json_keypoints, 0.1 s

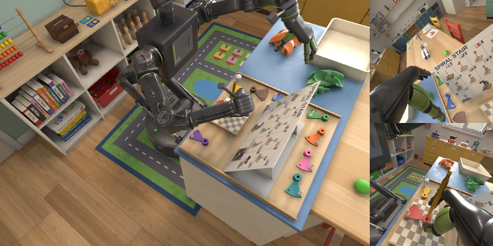R 449 -124 880, -38 2 -92, 2 100 1, 46, tips 15 16 125, 23 78 126, 6 77 125, -10 42 64, -22 40 58. L 590 32 1101, 0 0 -100, -100 0 0, 96, tips 15 12 123, 21 -106 124, 4 -106 125, -13 -107 122, -28 -104 102. Base. Camera 687 -735 1713, -35 41 -84, 82 58 -6
{"right": {"points": [495.6, -126.5, 990.3, 448.8, -157.4, 879.1, 450.1, -91.1, 879.9], "thumb": [14.8, 16.2, 124.8], "index": [23.2, 77.6, 125.5], "middle": [5.9, 77.5, 124.9], "ring": [-9.9, 41.5, 64.3], "little": [-21.9, 39.7, 57.9]}, "left": {"points": [589.7, 31.5, 1221.0, 531.5, 31.6, 1101.1, 647.5, 31.7, 1100.9], "thumb": [15.0, 12.0, 123.1], "index": [21.1, -105.6, 124.2], "middle": [4.0, -106.2, 125.3], "ring": [-12.5, -106.9, 121.5], "little": [-28.1, -104.4, 102.2]}, "base": [0.0, 0.0, 0.000]}

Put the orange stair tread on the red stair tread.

{"right": {"points": [496.4, -126.5, 991.7, 449.2, -157.2, 880.6, 451.0, -90.5, 881.4], "thumb": [14.9, 16.3, 124.8], "index": [23.0, 77.7, 124.9], "middle": [5.8, 77.6, 124.8], "ring": [-9.9, 40.5, 65.3], "little": [-20.9, 39.7, 58.9]}, "left": {"points": [589.6, 31.6, 1221.0, 531.5, 31.7, 1101.0, 647.5, 31.7, 1100.9]}, "base": [0.1, 0.1, 0.000]}
